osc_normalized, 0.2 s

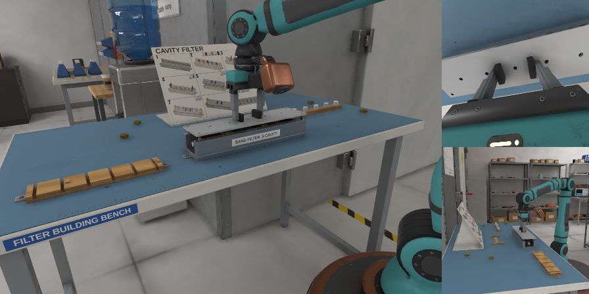R 368 367 88, 0 0 -100, 34 -94 0, 72. Camera -412 554 295, 93 -13 -36, -15 -99 -4

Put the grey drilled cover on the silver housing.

[0.000, 0.000, -0.029, 0.000, 0.000, 0.000, -0.12]
